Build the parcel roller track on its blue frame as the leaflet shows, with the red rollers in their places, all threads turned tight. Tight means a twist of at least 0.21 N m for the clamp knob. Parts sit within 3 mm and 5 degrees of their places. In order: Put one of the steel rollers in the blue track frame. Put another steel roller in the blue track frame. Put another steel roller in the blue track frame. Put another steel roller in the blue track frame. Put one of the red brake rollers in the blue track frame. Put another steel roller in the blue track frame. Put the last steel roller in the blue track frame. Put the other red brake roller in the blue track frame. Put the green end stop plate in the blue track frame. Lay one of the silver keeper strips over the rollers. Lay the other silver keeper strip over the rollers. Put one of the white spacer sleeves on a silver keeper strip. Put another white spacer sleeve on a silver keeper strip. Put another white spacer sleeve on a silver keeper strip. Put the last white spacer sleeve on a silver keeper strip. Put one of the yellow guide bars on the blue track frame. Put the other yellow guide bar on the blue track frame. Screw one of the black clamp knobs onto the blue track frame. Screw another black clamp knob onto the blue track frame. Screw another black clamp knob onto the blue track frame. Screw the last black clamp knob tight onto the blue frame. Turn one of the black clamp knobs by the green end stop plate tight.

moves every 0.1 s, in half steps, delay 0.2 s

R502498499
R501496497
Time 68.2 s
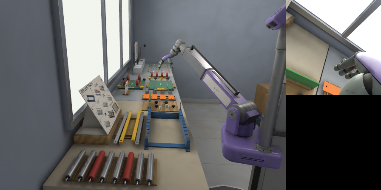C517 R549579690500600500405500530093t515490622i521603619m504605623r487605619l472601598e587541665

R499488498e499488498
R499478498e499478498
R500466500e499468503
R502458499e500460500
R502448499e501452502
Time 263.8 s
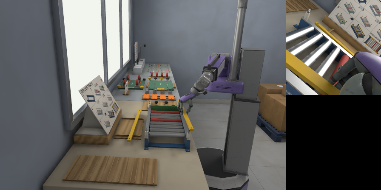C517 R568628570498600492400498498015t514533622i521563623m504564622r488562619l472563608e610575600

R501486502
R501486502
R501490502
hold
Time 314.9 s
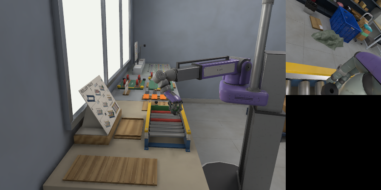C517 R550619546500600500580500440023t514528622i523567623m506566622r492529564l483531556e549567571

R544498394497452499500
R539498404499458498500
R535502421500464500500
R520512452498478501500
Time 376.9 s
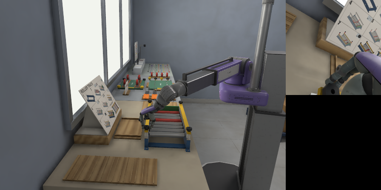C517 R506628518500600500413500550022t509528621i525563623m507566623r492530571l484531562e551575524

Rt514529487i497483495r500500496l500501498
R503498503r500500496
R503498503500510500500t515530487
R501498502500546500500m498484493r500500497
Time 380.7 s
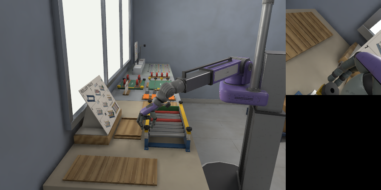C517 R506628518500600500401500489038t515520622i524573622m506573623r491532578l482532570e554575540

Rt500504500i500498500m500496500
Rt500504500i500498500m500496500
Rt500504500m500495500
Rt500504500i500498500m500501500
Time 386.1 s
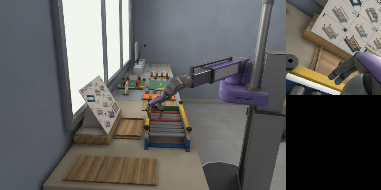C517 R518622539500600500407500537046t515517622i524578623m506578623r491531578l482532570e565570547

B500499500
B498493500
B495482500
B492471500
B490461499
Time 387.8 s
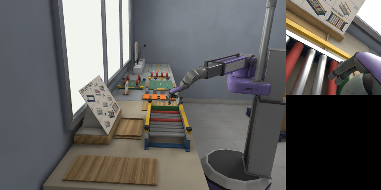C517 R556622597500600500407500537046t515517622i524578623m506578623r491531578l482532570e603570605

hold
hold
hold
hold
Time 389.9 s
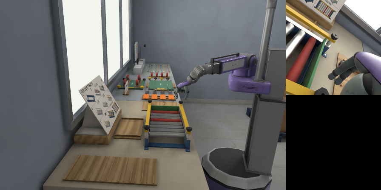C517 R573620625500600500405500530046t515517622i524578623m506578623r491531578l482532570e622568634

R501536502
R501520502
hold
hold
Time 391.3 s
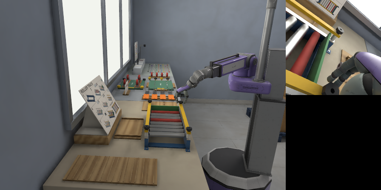C517 R573628625500600500405500530033t515523622i524571623m506570623r491531578l482532570e622575634

R501498502t500505500i500494500m500499500
Rt501506498i499497499m500497498r500500499
Rt502517494i498492498m499491496r500499496l501499498
Rt503527489i498486496m499486494l501499496
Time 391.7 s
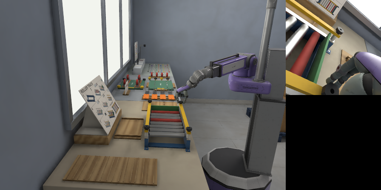C517 R573628626500600500405500530026t515526623i524566623m506567623r491531578l482532570e621575634

Rt504529487i498484495m499485494r500499496l502499496
Rt504529487i498483495m500485494r500499496l502500496
Rt504529488r500499496l502500496
Rr500499496l501499496
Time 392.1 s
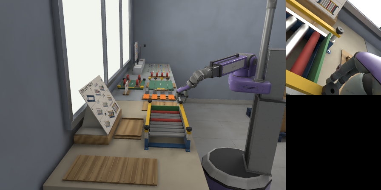C517 R573629626500600500405500530022t514528622i524565623m506565622r492530575l483531566e622575634

Rr500499496l501499496
R501496502r500499496l500499496
hold
Rr500499496l500500498
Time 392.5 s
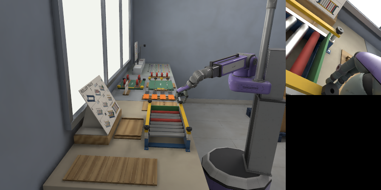C517 R573628626500600500405500530022t515528622i525565623m507565622r492529570l484530561e622575634

hold
Rr500500496l501501498
hold
R501496502500522500500
R501496502499566498500r500500497
R500496500500586500500
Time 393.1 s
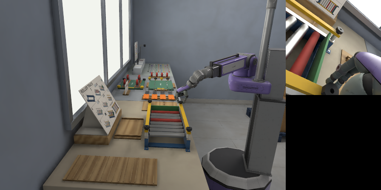C517 R573628626500600500405500531022t515528622i525565623m507565622r492528565l484531557e622575634

R501496502500574500500t508529488l500500501
R501496504500546500500t514529487i496487496m498483493
R504496505502520499500
R504496505t517530487
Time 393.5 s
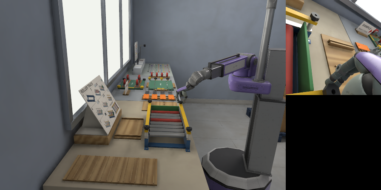C517 R572628625500600499431500572021t506528621i525562622m508567623r492528564l483531556e616575624

hold
Rt518531487m498482493
R505496507499504498500
R505496507500508500500
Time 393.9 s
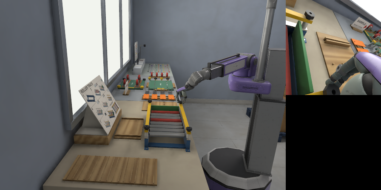C517 R572628625500600500434500575022t511528621i524562622m507567623r492528564l483531556e614575622

R504496505500512500500t511530487
R504496505500516500500
R504496505500516500500
hold
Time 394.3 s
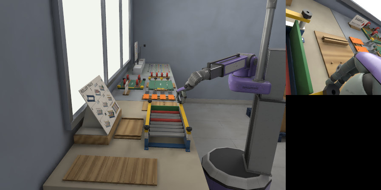C517 R572628625500600500438500579021t514528622i524562622m506566623r492528564l483531556e613575621

Rt508523491i498491497m500486494
R507496506499500498500t503508498i499497499m500495498r500500499l500500501
R507496506499496498500t500499500i500501500m499500500r500500501l500500499
Rm499501500r499500500l501500500
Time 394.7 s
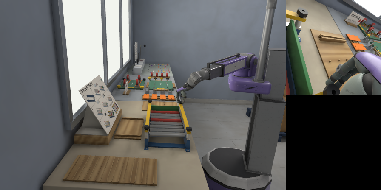C517 R572628625499600500442500581022t514528622i524562622m506567623r492528564l483531556e612575620

Ri499500500r500500499l501500500
Rt500500499i499500500m500501500r500500499
R503498501t500498499i500502500m500503500
R503498501500498500500t500494500i500507500m500506500r500500503l500500505
Rt500491500i500513500m500509500r500499505
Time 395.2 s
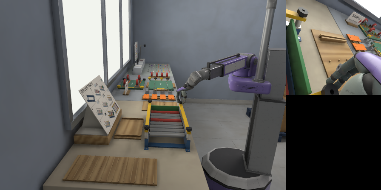C517 R572628626500600500441500581027t514525622i524566623m506568623r492528564l483531556e612575620

Rt501494500m501506499r499502508l499501510
Rt501498500i500505500r499501506l500500505
Rl500500506
Ri500498500r500501503l500500505
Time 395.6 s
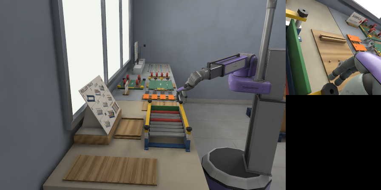C517 R573628626500600500440500580045t515517622i524578623m506577623r492529571l482531563e613575620

R501496502t500498500i500501500m500502500r500501503
R504478500500496500500t500494500i500505500m500506500r500501502
R509458497500488500500t500491500i500509500m500509500r500501502l500501502
R522438485500466500500t500489500i500510500m500511500
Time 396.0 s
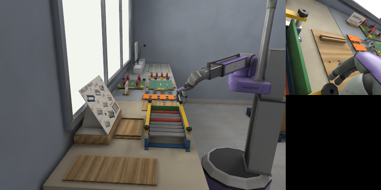C517 R572628626500600500440500580046t515517622i524578623m507578622r492530576l482531568e613575620

R534426477500446500500t500489500i500510499m500511500
R543418471500434500500t500490500i500509499m500510500l500501502
R546416468500430500500t500494500l500501501
R546418468498430501500
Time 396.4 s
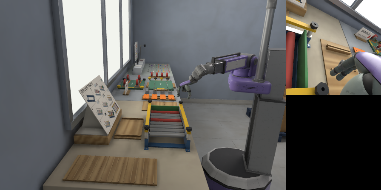C517 R577615622500600500421500561071t515504622i524590622m507591622r492531578l482532570e620565623

R541424472498436501500
R533442479498450501500
R522460485498466501500
R511480494498482501500
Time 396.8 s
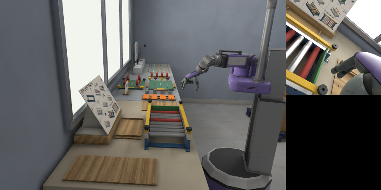C517 R586599616500600500402500519080t515500622i524594622m507595622r492531578l482532570e633552629

R504490499
hold
R501500502499500498500
R501500502
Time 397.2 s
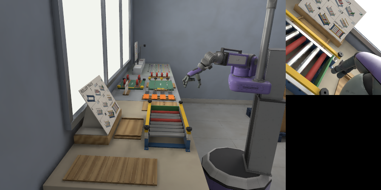C517 R588595614499600500400499508080t515500622i524594622m507595622r492531578l482532570e636548631

hold
hold
hold
hold
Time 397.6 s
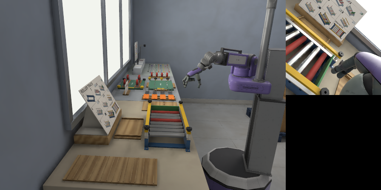C517 R588595614500600500400500508080t515500622i524594622m507595622r492531578l482532570e636548631

hold
hold
hold
hold
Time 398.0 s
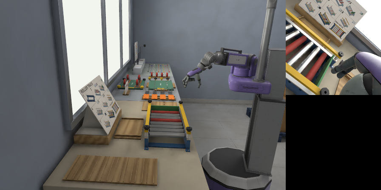C517 R588596614500600500400500508080t515500622i524594622m507595622r492531578l482532570e635548631

hold
hold
hold
hold
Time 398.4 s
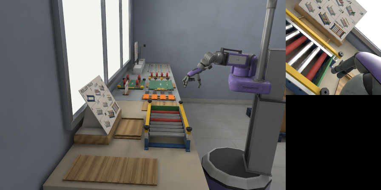C517 R588596614500600500400500508080t515500622i524594622m507595622r492531578l482532570e635548631

done
